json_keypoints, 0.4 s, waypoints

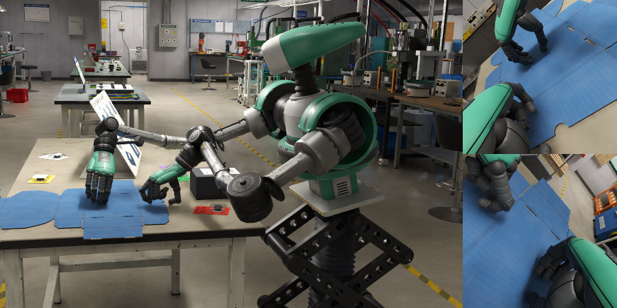R 656 -114 17, 15 1 -99, 3 100 2, 26, tips 13 27 123, 20 67 124, 4 69 125, -12 71 122, -28 73 109. L 497 -65 4, 7 0 -100, -100 2 -7, 29, tips 16 -16 107, 16 -77 107, 6 -44 74, -10 -40 66, -22 -39 60. Base. Camera 705 1524 494, -25 -95 -20, -97 25 3
{"right": {"points": [637.8, -115.7, 135.4, 655.7, -137.1, 16.5, 656.9, -91.5, 17.2], "thumb": [12.7, 27.1, 122.9], "index": [19.7, 66.8, 123.8], "middle": [4.1, 68.6, 124.8], "ring": [-12.4, 70.7, 121.7], "little": [-27.7, 72.7, 109.2]}, "left": {"points": [487.7, -64.9, 123.4, 472.1, -64.2, 2.0, 520.9, -65.1, 5.6], "thumb": [15.7, -16.3, 107.0], "index": [16.1, -76.8, 107.2], "middle": [6.1, -43.6, 74.1], "ring": [-9.7, -40.4, 65.7], "little": [-21.5, -38.8, 59.6]}, "base": [0.0, 0.0, 0.000]}

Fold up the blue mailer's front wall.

{"right": {"points": [639.5, -116.9, 112.7, 654.8, -139.1, -6.2, 656.2, -96.3, -6.3], "thumb": [15.7, 29.0, 123.0], "index": [20.7, 67.1, 124.8], "middle": [4.1, 68.8, 124.5], "ring": [-12.4, 70.8, 121.8], "little": [-27.6, 72.5, 109.2]}, "left": {"points": [497.1, -62.5, 121.7, 481.4, -61.9, 0.2, 529.9, -62.8, 3.7], "thumb": [15.8, -16.3, 106.6], "index": [16.0, -76.0, 107.3], "middle": [5.9, -43.4, 74.7], "ring": [-9.7, -40.5, 64.8], "little": [-21.2, -38.6, 60.6]}, "base": [0.3, 0.0, 0.000]}
